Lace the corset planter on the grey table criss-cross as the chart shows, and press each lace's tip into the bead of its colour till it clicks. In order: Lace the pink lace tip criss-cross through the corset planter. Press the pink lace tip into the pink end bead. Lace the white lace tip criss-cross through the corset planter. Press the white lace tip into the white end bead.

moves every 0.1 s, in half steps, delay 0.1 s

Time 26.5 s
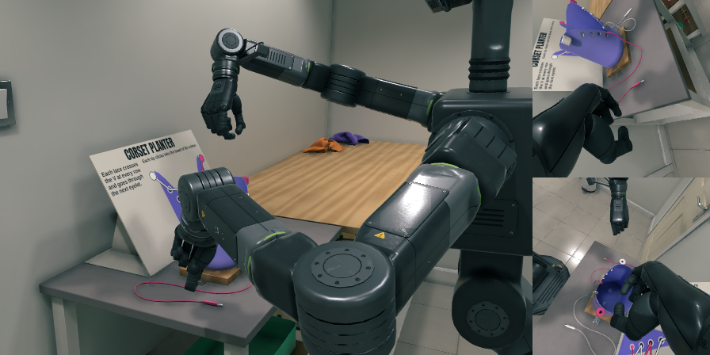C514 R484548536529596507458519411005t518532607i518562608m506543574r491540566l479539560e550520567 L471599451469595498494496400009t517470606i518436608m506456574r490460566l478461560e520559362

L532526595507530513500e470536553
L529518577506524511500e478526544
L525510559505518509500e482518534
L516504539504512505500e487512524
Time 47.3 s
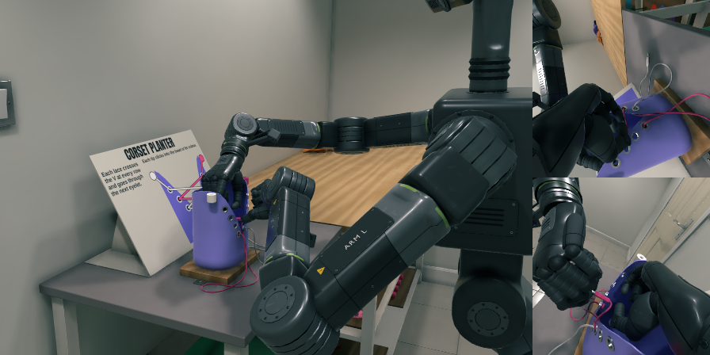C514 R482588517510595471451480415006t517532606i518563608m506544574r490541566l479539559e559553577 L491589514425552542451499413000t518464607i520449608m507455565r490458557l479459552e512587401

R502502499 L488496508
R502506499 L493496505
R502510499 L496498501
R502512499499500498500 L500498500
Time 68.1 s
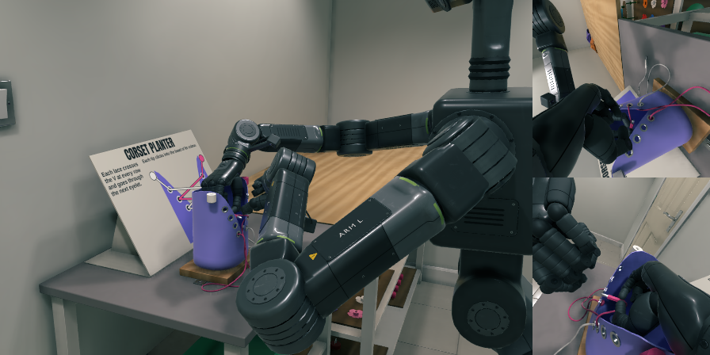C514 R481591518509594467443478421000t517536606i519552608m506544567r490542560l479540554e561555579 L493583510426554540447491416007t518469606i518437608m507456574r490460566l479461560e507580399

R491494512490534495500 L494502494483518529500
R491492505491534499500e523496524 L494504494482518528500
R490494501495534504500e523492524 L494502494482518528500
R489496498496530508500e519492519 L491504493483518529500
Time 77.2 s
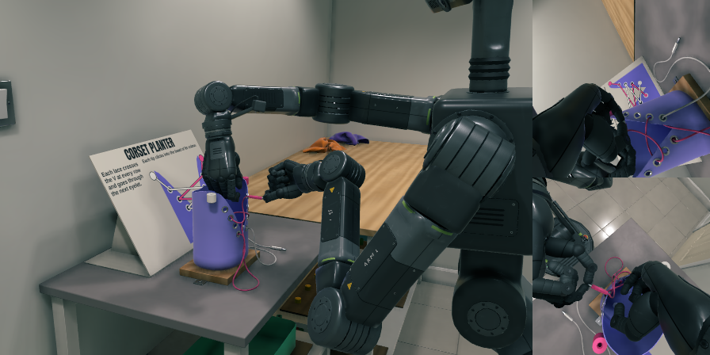C514 R486579524526587541490545411006t517532606i518562608m507543574r490540566l479539560e543530556 L499580523408539510490500401000t518463607i520449608m507455564r490457557l478459552e535607435

L492498501e474488492
L481498500499502498500e461480486
L475496502499504498500e465480485
L475496501499506498500e474486488
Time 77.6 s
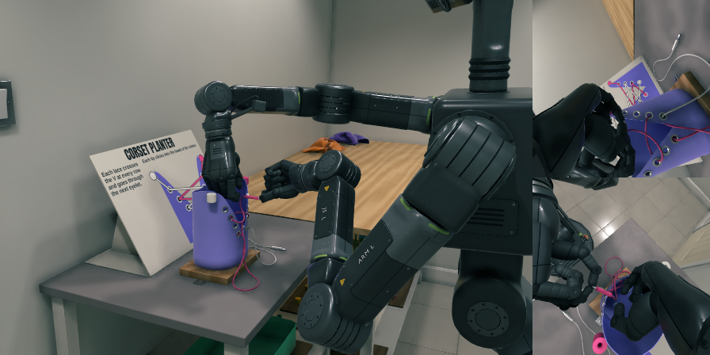C514 R486579524526587541490545411006t517532606i518562608m507543574r490540566l479539560e543530556 L497580523409540510489500401000t518463607i520449608m507455564r490457557l478459552e530605434

L479496501e484492491
R502502499 L485498501500504500500e482490492
R503504501 L492496501e480486492
R503510501 L498498501e485492495
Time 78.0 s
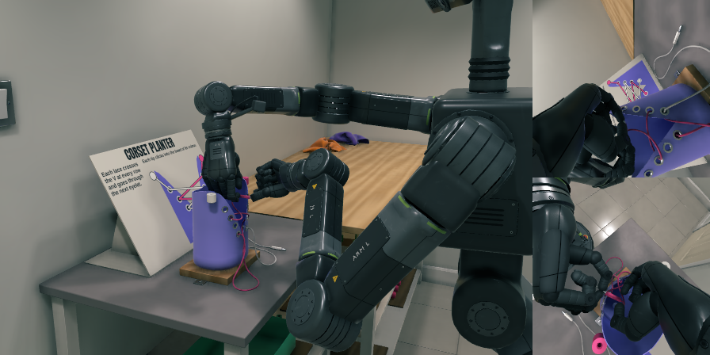C514 R486579524526587541490545411006t517532606i518562608m507543574r490540566l479539560e543530556 L492580524409540513486500401000t518463607i520449608m507455564r490457557l478459552e526602431

R502512499 Le493496498
R502510499
R504506499 L502498499
hold
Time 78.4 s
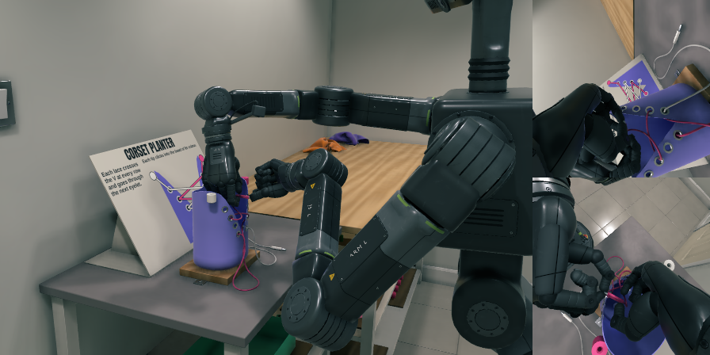C514 R486581524526587541490545411006t517532606i518562608m507543574r490540566l479539560e543531556 L492580524409540513486500401000t518463607i520449608m507455564r490457557l478459552e524601431

R502500499
hold
Rt500505500i500495500
hold
Ri501495500
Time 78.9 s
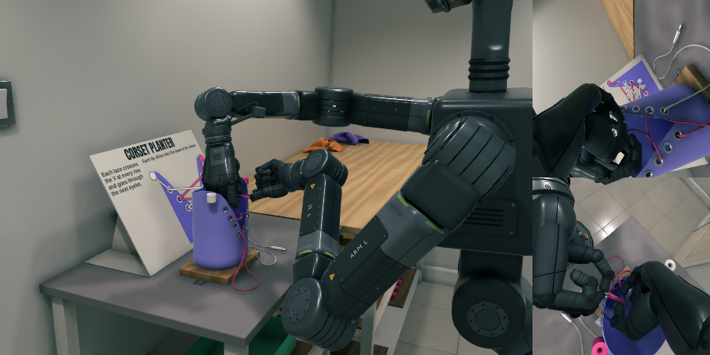C514 R486582524526587541490545411005t517532606i518561608m507543574r490540566l479539560e543532556 L492580524409540513485500401000t518463607i520449608m507455564r490457557l478459552e524601431

Ri501495500
Rt500501500i501495500
Rt500502500i500495500
Rt500499499i500499499
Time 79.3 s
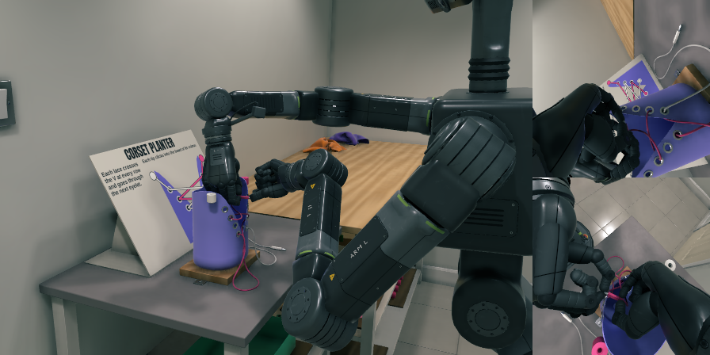C514 R486582524526587541490545411000t517536607i519555608m507543574r490540566l479539560e543532556 L492580524409540513486500401000t518463607i520449608m507455564r490457557l478459552e524601431

Rt500501498i500498498m500501498r500500498l500500498
Rm500500497r500500497l501500497
Rt501504498i501496498m500500497r500500497
Rm500500497r500500497l501501497
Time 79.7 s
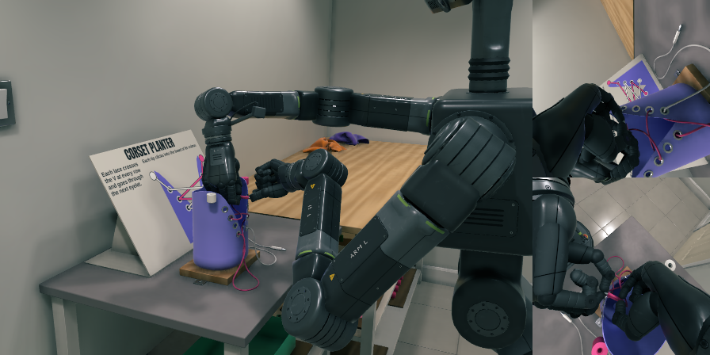C514 R486582524526587541490545411000t517536606i519554608m507544572r490540564l479539558e543532556 L492580524409540513485500401000t518463607i520449608m507455564r490457557l478459552e524601431

Rm500500497r500500497
Rm500500497r500500497l500500498
Rt500502500i500497499m500500497r500500497l500500498 Lt500497499i500503498
Rt500501500i500498499r500501498l500501498 Lt500499499i500501499
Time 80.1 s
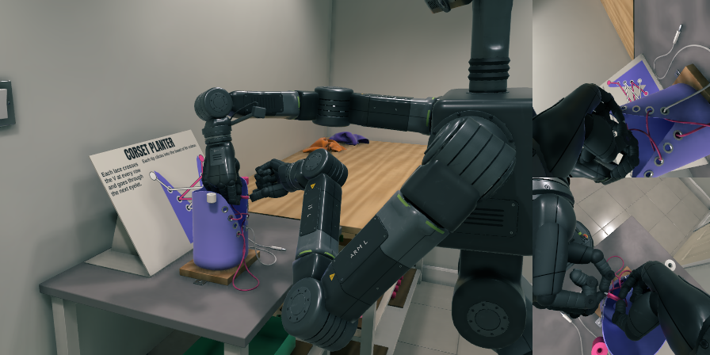C514 R486582524526587541490545411000t518536605i519553608m507543568r490540561l479540555e543532556 L492580524409540513485500401000t518463607i520449608m507455564r490457557l478459552e524601431

Rl500501499 Lt500501500i500499500
Rm500500501r500501501l500500501 Lt500502500
Lt500503500i500498500
Lt500503500i500497500
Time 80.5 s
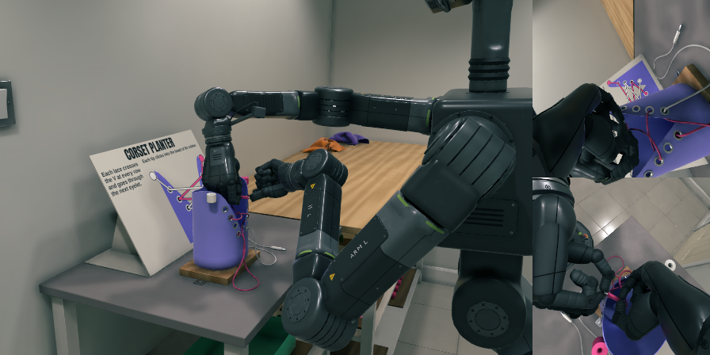C514 R486582524526587541490545411000t518536606i519553608m507544567r490541559l479541554e543532556 L492580524409540513485500401000t518464607i519448608m507455564r490457557l478459552e524601431

Lt500506501i499493500m500500502r500501501l500500501
Lt500505500i499491500m500501505r500502504l500500503
Lt500502500i499493500m499501507r500501504l500500503
Ll501502505
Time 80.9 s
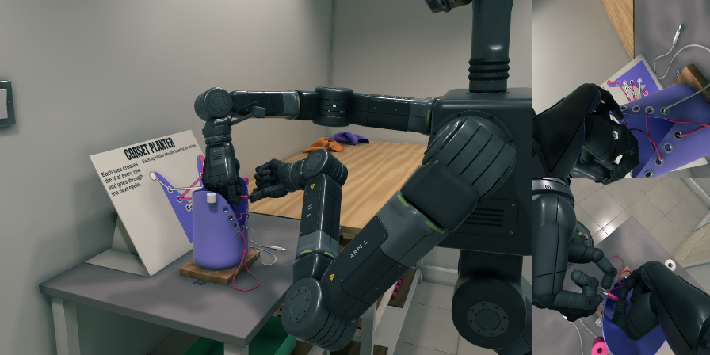C514 R486582524526587541490545411000t518536606i519553608m507543567r490541560l478540554e543532556 L492580524409540513485500401006t518470607i519441608m507456567r490459559l478459553e524601431

Lt500499500m500500504r500500502l501502503
L509492497m500500502r500500502l501501503
Rt500502499i501497498 L516486492m500500502r500500502
L528478490r500500502l501500502
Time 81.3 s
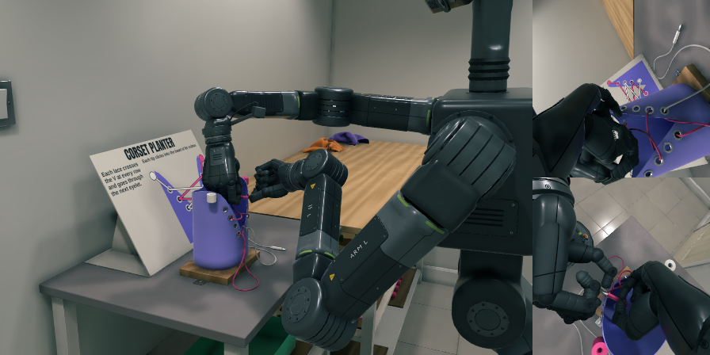C514 R486582524526587541490545411000t518536606i519553608m507543567r490541560l478540554e543532556 L492580524409540513486500401007t518469607i518437608m506456572r490459562l478461558e524601431

L536474487r500500502
L532476489
L521484493r500501501
L511492496r500501501
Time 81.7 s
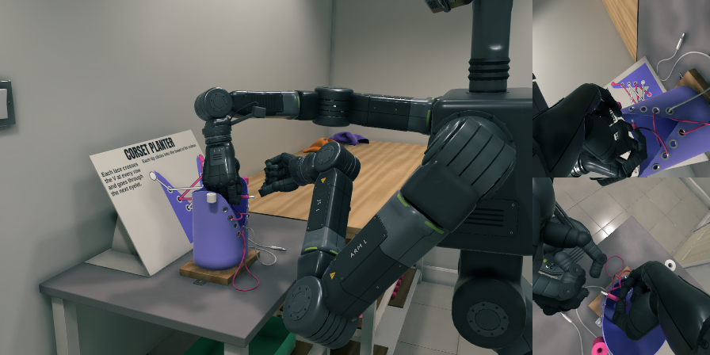C514 R486582524526587541490545411000t518536606i519553608m507544568r490541560l478540554e543532556 L498575521409540514485500401007t518469607i518437608m506456574r490459565l479461560e525601433

hold
hold
hold
R497496499501498502500 L501500502498496501500
R492494501501494504500 L500500506498494501500
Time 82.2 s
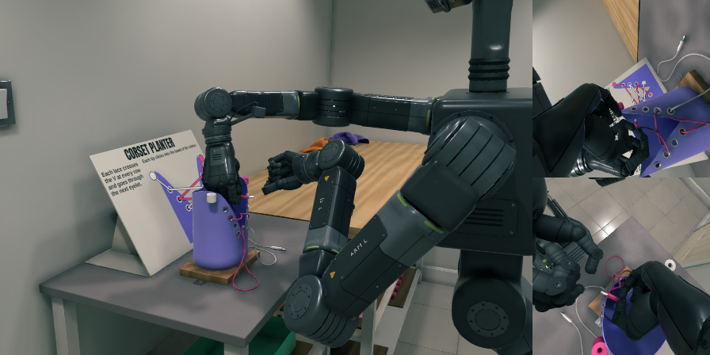C514 R486582524526587541490545411000t518536606i519553608m507544568r490541560l478540554e543532556 L499574521409540513485500401007t518469607i518437608m506456574r490460566l479461560e525601433

R480492503501488508500 L498502513498488501500
R474492505500482511500 L498504518497484503500
R479496507501474508500 L495508523495478504500
R491502512502468506500e497494491 L495510527495474504500
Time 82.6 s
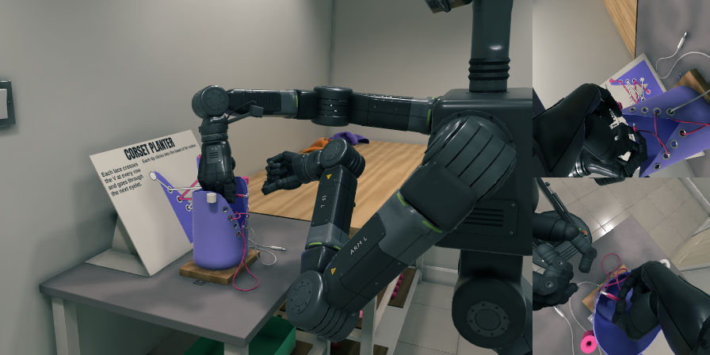C514 R482581524519588543495545411000t518536606i519553608m507544568r490541560l478540554e542531554 L499575523408539506493498400007t518469607i518437608m506456574r490460566l479461560e526601438

R498506511501466504500 L494510530496472506500e506484553
R500506513501468502500 L494510532494472506500e490472548
R501506510503474501500 L493510528496472506500e483464547
R503504508503480501500 L494510525495474504500e484464544
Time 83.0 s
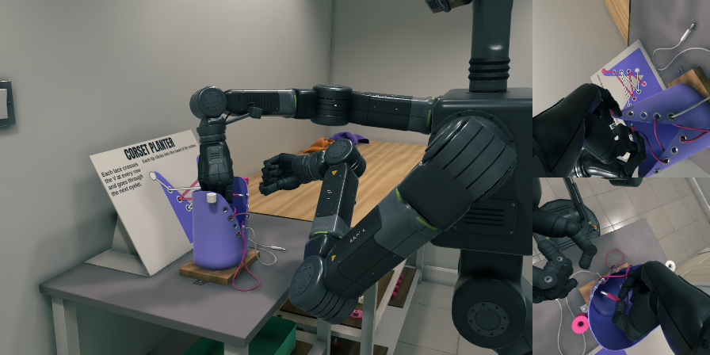C514 R480582527506588546514545412000t518536606i519553608m507544568r490541560l478540554e541530552 L497577528408536486513494401007t518469607i518437608m506456574r490460566l479461560e527598449

R501502504500486500500 L495508523497478503500e489468540
R503500501500492500500 L497504520497482503500e493474534
R504500501500496500500 L497504516497486503500e495478527
R510498503 L497502510498488501500e495480521
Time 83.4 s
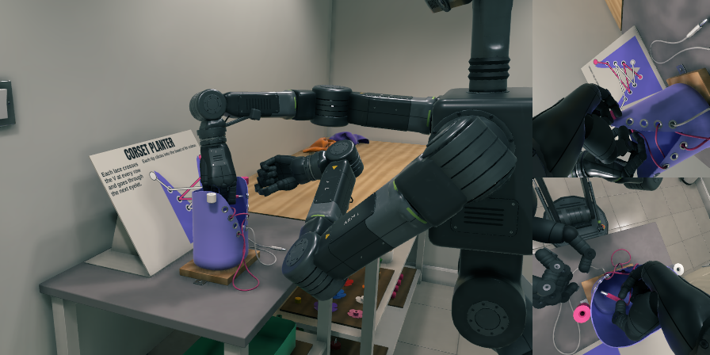C514 R480583528501588547523546414000t518536606i519553608m507544568r490541560l478540554e541531552 L496579532410533472527493404007t518469607i518437608m506456574r490460566l479461560e525591457

R514498503 L500502506498492501500e493482515
R518498502 L499500504e491486510
R516498503 L501500502500498500500e493492505
R511498502
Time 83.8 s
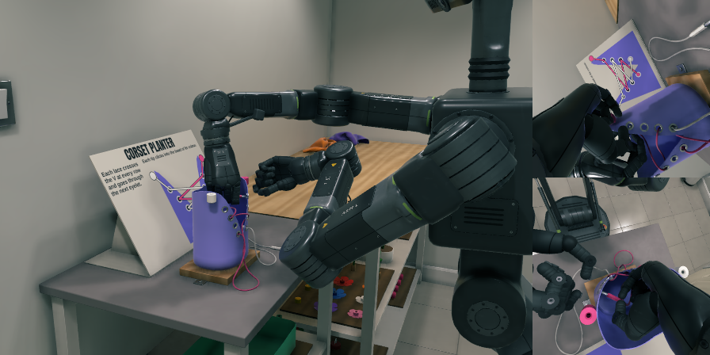C514 R482584529501588548524546415000t518536606i519553608m507544568r490541560l478540554e542531556 L495580534412531464535491407007t518469607i518437608m506456574r490460566l479461560e523588461

hold
hold
hold
hold
R501498497
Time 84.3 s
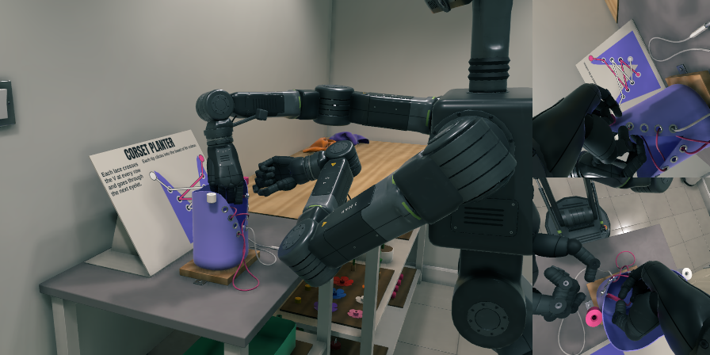C514 R483584530501588547524546415000t518536606i519553608m507544568r490541560l478540554e543531557 L495580534412532464535491407007t518469607i518437608m506456574r490460566l479461560e523587461

R501498496
hold
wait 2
L499498498
R504496499 L497500497e488490496
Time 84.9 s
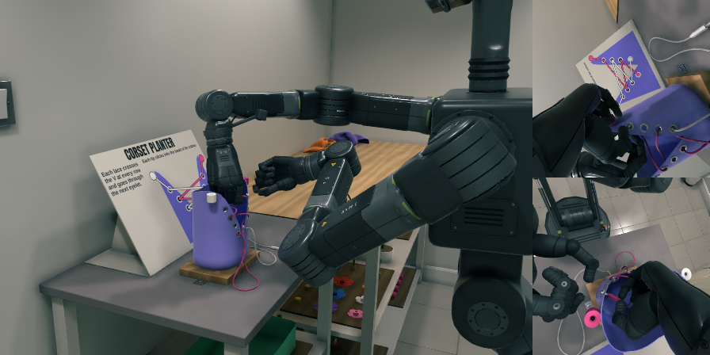C514 R483584529501588548524546415000t518536606i519553608m507544568r490541560l478540554e543531557 L495580534412532464535491407007t518469607i518437608m506456574r490460566l479461560e523587461

R506496500 L494504494e481486494
R509498501 L491506493501498502500e480486492
R509498501 L489506493e485488493
R511498500 L488504496e485488493
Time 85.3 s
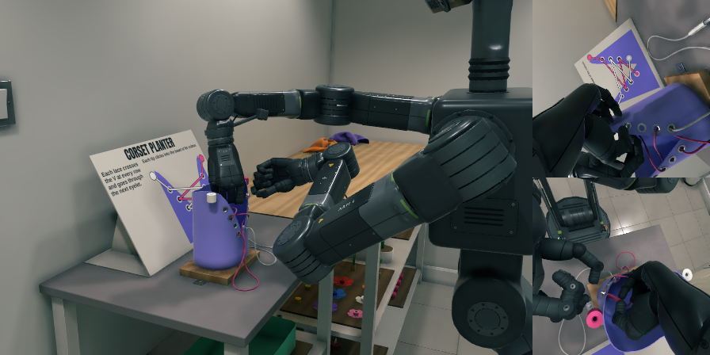C514 R484584530501588548524546415000t518536606i519553608m507544568r490541560l478540554e544531558 L494581534412532464535491407007t518469607i518437608m506456574r490460566l479461560e520585460

R509498501 L490502495e483488495
R507500502 L492500494e483486495
L494498496500500500500e486484497
Le489486498
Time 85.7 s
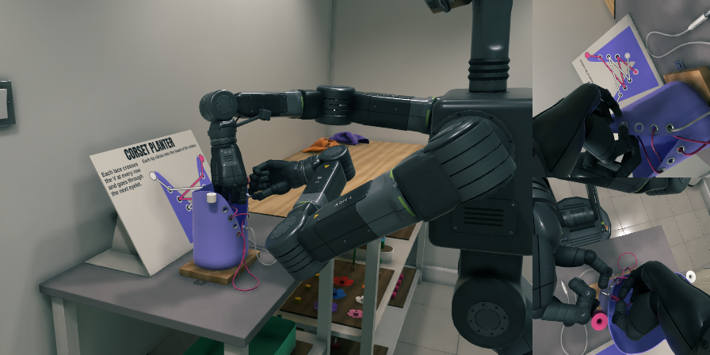C514 R485584530501588548524546415000t518536606i519553608m507544568r490541560l478540554e544531560 L491582533412531463536492407007t518469607i518437608m506456574r490460566l479461560e517583458

R503498497
L501498497
hold
Lt500497500i500503500
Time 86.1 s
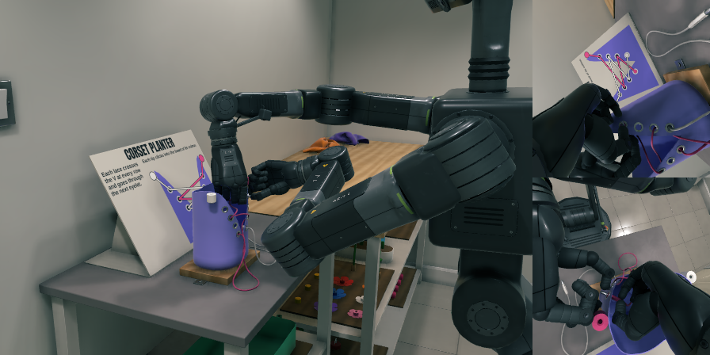C514 R486584530501588548524546415000t518536606i519553608m507544568r490541560l478540554e544531560 L491582533412531463536491407007t518469607i518437608m506456574r490460566l479461560e515581458

Lt500495500i500505500
Li500505500
Li501505500
Lt500498500i501505500
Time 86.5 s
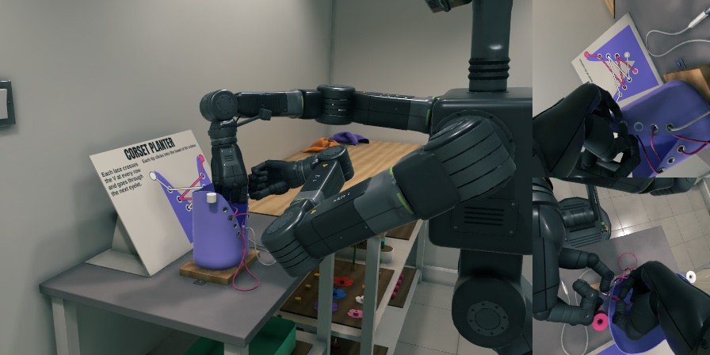C514 R486584530501588548524546415000t517536606i519553608m507544568r490541560l478540554e544531560 L491582533412531463536491407002t518465607i518441608m506456574r490460566l479461560e515581458

Lt500502500i501505500
Lt500502499i500501499
Lt500499498i500502498r500500499l500500499
Lt501493497i501505497m500500497r500500497l500500497
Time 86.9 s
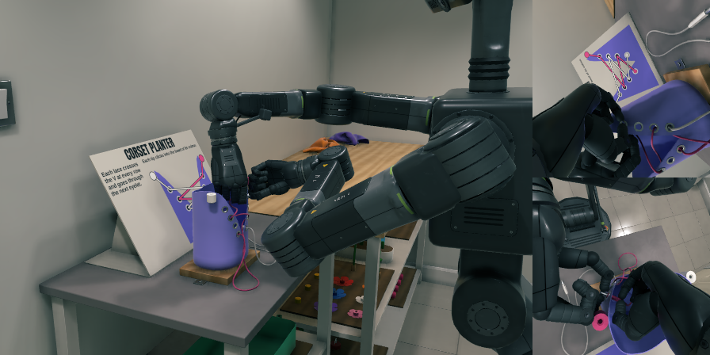C514 R485584530501588547524546415000t517536606i519553608m507544568r490541560l478540554e544531560 L491582533412531463536491407000t518466606i519446608m506456574r490460566l479461560e515581458

Lt501491496i501508496l501500497
Lm500500497r500500497
Lm500500497r500500497l501499497
Lm500500497
